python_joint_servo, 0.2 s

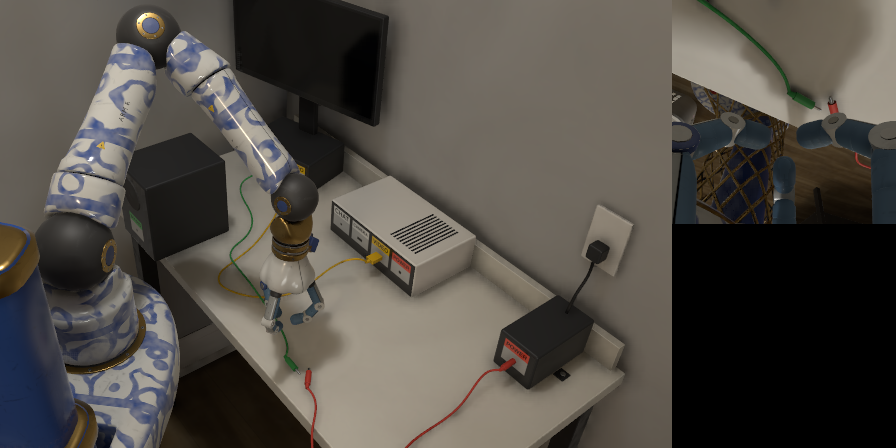R joints 4 49 -69 133 59 50 24, 195 -275 89, -11 6 -99, -75 -66 4, 24, tips 0 -20 133, 17 9 133, -17 10 133. Torso joints 528. Base. Camera -695 -415 1000, 79 5 -61, 10 -99 4
arm.servo_j([0.064, 0.860, -1.198, 2.318, 1.022, 0.869, 0.424])
arm.gripper.move(0.024)
arm.move_thumb(0.000, -0.020, 0.133)
arm.move_index(0.017, 0.009, 0.133)
arm.move_middle(-0.017, 0.010, 0.133)
torso.move(0.528)
base.move(0.000, 0.000, 0.000)

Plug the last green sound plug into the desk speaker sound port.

arm.servo_j([0.089, 0.874, -1.170, 2.315, 1.047, 0.856, 0.413])
arm.gripper.move(0.023)
arm.move_thumb(0.000, -0.020, 0.132)
